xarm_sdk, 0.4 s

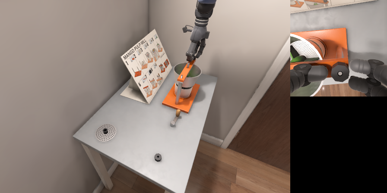R 904 -391 199, 0 1 -100, 27 -96 -1, 32, tips 0 -28 158, 15 26 160, -15 27 160. Base. Camera 453 280 618, 59 -44 -68, -60 -80 -1
arm.set_servo_cartesian([904.3, -391.4, 199.5, -179.6, -0.2, 15.8])
arm.set_gripper_position(179)
arm.move_thumb(0.0, -28.1, 158.4)
arm.move_index(15.2, 26.2, 160.2)
arm.move_middle(-15.2, 27.0, 160.3)
base.move(0.0, 0.0, 0.0)

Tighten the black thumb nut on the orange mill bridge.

arm.set_servo_cartesian([905.1, -391.3, 200.2, -180.1, -0.1, 15.4])
arm.set_gripper_position(134)
arm.move_thumb(0.0, -21.1, 158.4)
arm.move_index(15.2, 21.2, 160.2)
arm.move_middle(-15.2, 22.0, 160.3)
base.move(0.1, 0.0, 0.0)
